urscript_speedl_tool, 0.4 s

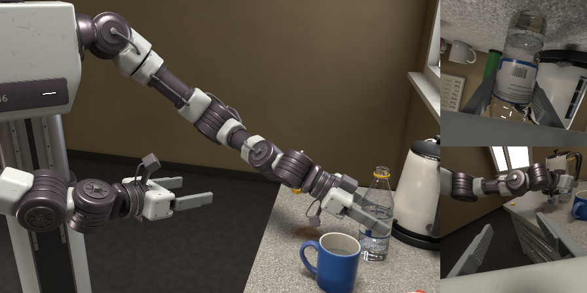R -59 393 749, 71 21 67, 68 0 -73, 88. L 356 464 735, 85 40 -33, 36 0 93, 57. Camera 554, 0 37 93, 100 0 0

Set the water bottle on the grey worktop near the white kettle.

speedl(in_tool([0.000, 0.000, 0.000, 0.00, 0.00, 0.00]), a=5) # right
rq_move(39) # right
speedl(in_tool([-0.001, 0.001, -0.001, 0.00, -0.01, -0.01]), a=5) # left
rq_move(74) # left
